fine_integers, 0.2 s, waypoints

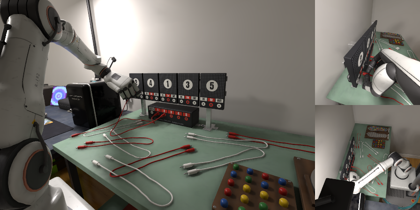R 656 243 899, 50 -2 -86, -5 -100 0, 0, tips 24 53 155, 26 79 157, 9 64 89, -14 62 79, -31 60 72. Base. Camera 47 -379 1097, 77 58 -28, 59 -81 -6
65633,24333,89941,30223,-800,8177,0,2432,5339,15463,2642,7871,15691,932,6434,8901,-1447,6173,7883,-3124,5977,7182,0,0,0

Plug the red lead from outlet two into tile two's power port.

65827,24211,89777,30225,-783,8173,0,2632,6840,14762,2842,6471,14891,934,6434,8932,-1509,6173,7883,-3023,5900,7272,19,-2,-1
